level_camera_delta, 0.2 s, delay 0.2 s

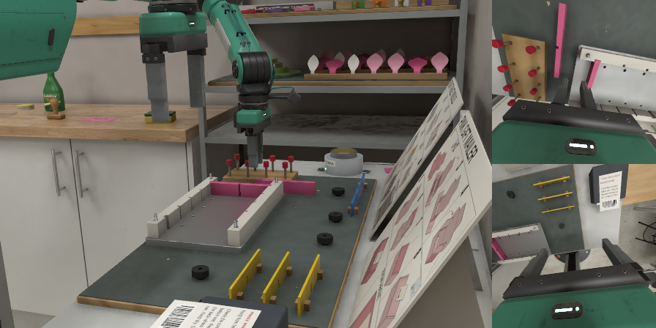R -94 107 739, 0 100 0, -31 0 -95, 110. L 11 309 1214, 0 100 0, -31 0 -95, 25. Base. Camera 1231, -1 25 97, 100 4 0

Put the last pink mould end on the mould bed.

R501500500 L552526528500500500500 B500500500
